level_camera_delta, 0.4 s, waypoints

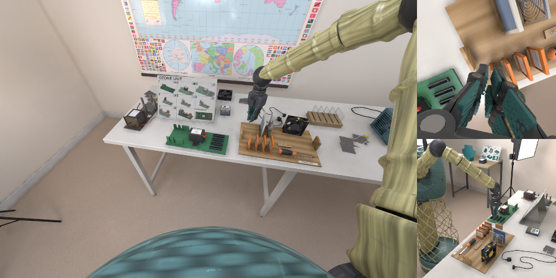R 247 538 695, 1 100 -1, 61 -1 -79, 8. Camera 731, 0 72 70, 100 0 0

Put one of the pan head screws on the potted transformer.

R355503530500462501493
